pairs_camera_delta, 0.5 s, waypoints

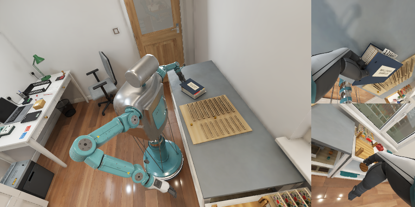R 50 480 831, 20 71 68, 91 13 -40, 96, tips 15 -12 123, 21 106 124, 4 106 125. L 319 -235 1618, 32 64 -70, -18 -69 -70, 0, tips 16 -38 124, 23 -52 125, 4 -53 125. Base. Camera 1076, -20 -71 -68

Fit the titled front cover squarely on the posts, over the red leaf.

L: rotation rx=+0.1 ry=+0.1 rz=+0.0 grip=+12 thumb thumb_x=-1 thumb_y=+7 thumb_z=+0 index index_x=-1 index_y=-9 index_z=+0 middle middle_x=-1 middle_y=-9 middle_z=+0 | base forward=+0 left=+0 turn_left=+0.0
